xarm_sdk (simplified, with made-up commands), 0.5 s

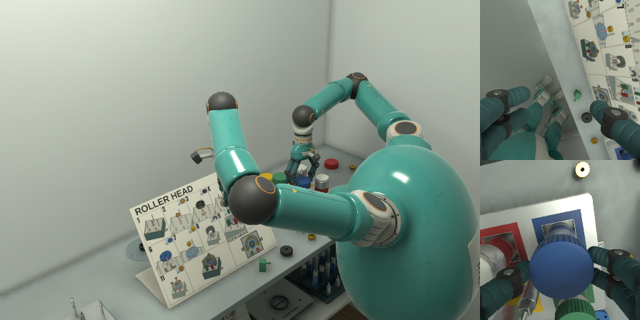R 341 -168 160, -1 0 -100, 48 88 0, 49, tips 0 -33 145, 12 33 147, -12 33 147. L 376 266 341, 0 1 -100, 72 -69 0, 56, tips 0 37 145, 12 -36 146, -12 -36 146. Base. Camera -179 1151 979, 44 -77 -46, -88 -48 -4
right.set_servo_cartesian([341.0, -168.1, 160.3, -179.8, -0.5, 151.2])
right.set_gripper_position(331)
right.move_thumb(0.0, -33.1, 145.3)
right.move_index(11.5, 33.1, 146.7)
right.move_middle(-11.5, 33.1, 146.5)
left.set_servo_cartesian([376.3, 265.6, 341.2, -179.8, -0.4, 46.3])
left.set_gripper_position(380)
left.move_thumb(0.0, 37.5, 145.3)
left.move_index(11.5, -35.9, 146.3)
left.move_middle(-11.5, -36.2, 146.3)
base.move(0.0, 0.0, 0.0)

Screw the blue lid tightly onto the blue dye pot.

right.set_servo_cartesian([340.6, -167.4, 139.2, -179.8, -0.5, 151.7])
right.set_gripper_position(228)
right.move_thumb(0.0, -14.7, 141.1)
right.move_index(11.5, 18.3, 143.7)
right.move_middle(-11.5, 17.2, 143.3)
left.set_servo_cartesian([376.3, 265.7, 341.2, -179.8, -0.5, 46.3])
left.set_gripper_position(382)
left.move_thumb(0.0, 37.7, 145.3)
left.move_index(11.5, -36.3, 146.3)
left.move_middle(-11.5, -36.0, 146.3)
base.move(0.1, 0.1, 0.0)
